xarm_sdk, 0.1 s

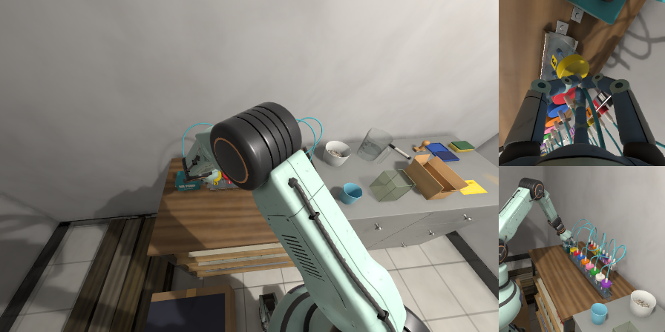R 552 313 927, 58 -8 -81, 80 -13 58, 6, tips 0 -14 145, 9 3 141, -9 3 141. Base. Head -6 50. Camera 43 200 1553, 64 -7 -76, -11 -99 0
arm.set_servo_cartesian([552.2, 313.2, 926.6, 144.4, -0.7, 81.1])
arm.set_gripper_position(37)
arm.move_thumb(0.0, -14.1, 145.2)
arm.move_index(9.2, 2.9, 141.0)
arm.move_middle(-9.1, 2.9, 140.7)
base.move(0.0, 0.0, 0.0)
head.move(-6.0, 50.0)

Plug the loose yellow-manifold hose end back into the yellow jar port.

arm.set_servo_cartesian([553.3, 313.9, 909.1, 145.1, -0.5, 81.1])
arm.set_gripper_position(72)
arm.move_thumb(0.0, -11.1, 145.2)
arm.move_index(-14.6, -4.6, 124.9)
arm.move_middle(15.2, -5.2, 125.0)
base.move(-0.2, -0.1, 0.0)
